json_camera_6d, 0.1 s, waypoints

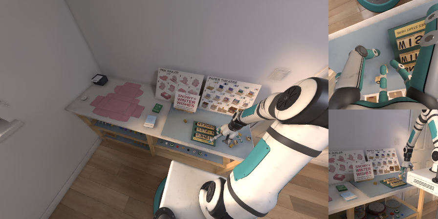R 427 204 801, 0 62 78, -1 -78 62, 36, tips 0 -26 146, 112 -36 129, 15 21 146, -15 21 146, -113 -37 129. Base. Camera 828, 0 -62 -78
{"arm": {"position": [0.427, 0.204, 0.801], "rotation": [-1.000, 0.009, -0.010, -0.013, -0.784, 0.620], "gripper": 0.036, "thumb": [0.000, -0.026, 0.146], "index": [0.112, -0.036, 0.129], "middle": [0.015, 0.021, 0.146], "ring": [-0.015, 0.021, 0.146], "little": [-0.113, -0.037, 0.129]}, "base": [0.000, 0.000, 0.000]}

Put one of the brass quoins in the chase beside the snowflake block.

{"arm": {"position": [0.452, 0.218, 0.794], "rotation": [-0.913, -0.320, 0.253, 0.408, -0.716, 0.567], "gripper": 0.036, "thumb": [0.000, -0.026, 0.146], "index": [0.112, -0.036, 0.130], "middle": [0.016, 0.022, 0.147], "ring": [-0.015, 0.021, 0.146], "little": [-0.113, -0.037, 0.129]}, "base": [0.000, 0.001, 0.001]}
